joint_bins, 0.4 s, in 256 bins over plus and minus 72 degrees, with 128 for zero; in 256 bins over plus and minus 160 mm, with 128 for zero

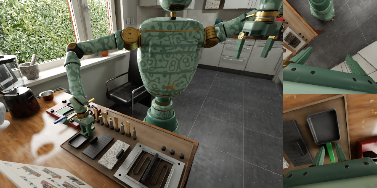R joints 46 83 -81 96 94 -59 -112, 322 -511 27, 0 0 -100, -58 -81 0, 34. L joints 141 49 -111 110 159 -115 95, 404 232 454, 0 0 -100, 0 100 0, 110. Torso joints 355. Base. Camera 925 -272 595, -87 9 -49, 11 99 0

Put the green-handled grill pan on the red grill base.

128 128 128 127 128 128 127 1 128 128 128 128 128 128 128 255 128 128 128 128
